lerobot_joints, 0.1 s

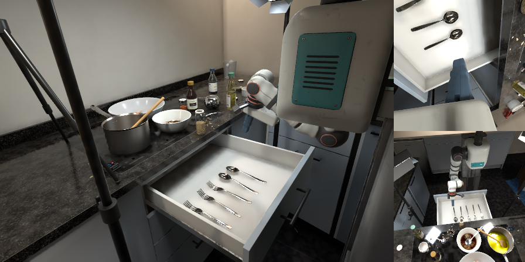R joints -11 10 136 7 -108 97, 343 -249 222, 29 -4 -96, 96 -1 29, 0. Torso joints 856. Camera -32 482 598, 59 -68 -42, -77 -63 -7
{"j1.pos": -10.9, "j2.pos": 9.6, "j3.pos": 135.8, "j4.pos": 6.6, "j5.pos": -107.8, "j6.pos": 96.8, "grip.pos": 0, "t1.pos": 856.0}

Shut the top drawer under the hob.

{"j1.pos": -19.2, "j2.pos": 11.3, "j3.pos": 137.1, "j4.pos": 4.4, "j5.pos": -108.5, "j6.pos": 97.0, "grip.pos": 0, "t1.pos": 856.0}
